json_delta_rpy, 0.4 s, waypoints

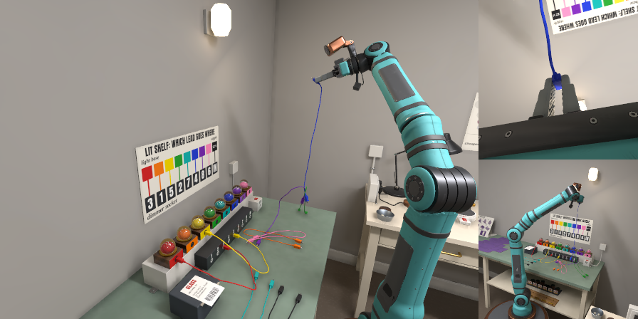R 488 -205 706, 89 26 -37, -28 96 0, 12. Camera 6 828 681, 64 -71 -29, -74 -67 1

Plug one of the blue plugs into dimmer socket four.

{"arm": {"position": {"x": -6.6, "y": -22.1, "z": -22.4}, "rotation": {"roll": -0.2, "pitch": 0.4, "yaw": -0.1}, "grip": 0.00}}
